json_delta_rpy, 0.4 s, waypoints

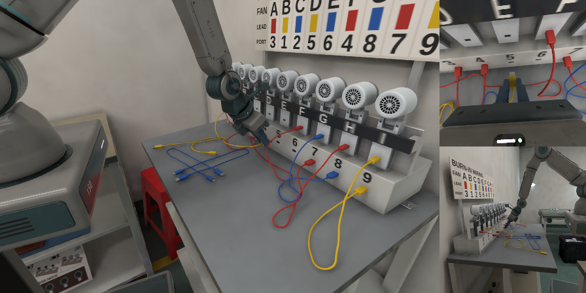R 615 74 865, 55 9 -83, 16 -99 0, 15. Camera 310 -468 1173, 26 85 -46, 94 -32 -7

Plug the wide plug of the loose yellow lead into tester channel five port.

{"arm": {"position": {"x": 15.5, "y": 2.1, "z": -14.5}, "rotation": {"roll": -0.1, "pitch": 0.2, "yaw": -0.2}, "grip": 0.00}}
